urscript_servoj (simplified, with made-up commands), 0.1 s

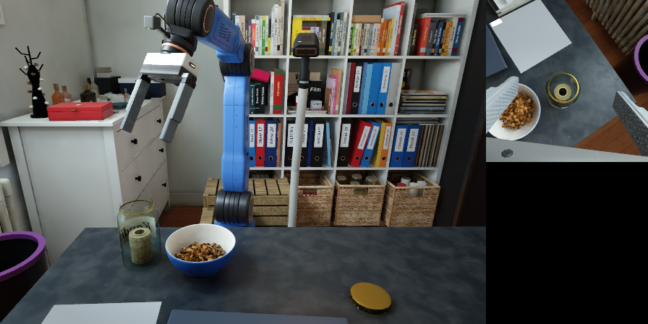R joints 12 -10 94 -15 69 -150, 790 -246 296, 40 -33 -86, -64 -77 0, 128. Camera 1440 -51 446, -95 1 -32, 1 100 0
servoj([0.2052, -0.1821, 1.6354, -0.2588, 1.2117, -2.6241])
rq_move(0)

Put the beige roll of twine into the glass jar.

halt
